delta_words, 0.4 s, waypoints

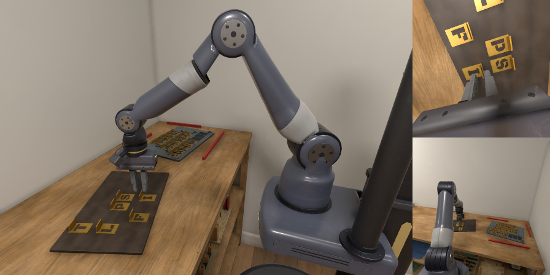R -203 416 591, 0 100 0, -100 0 3, 17. Base. Camera 468, 0 39 92, 100 -1 0

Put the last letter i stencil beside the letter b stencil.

R left 2 down 20 cw 1 close 17 B500500500
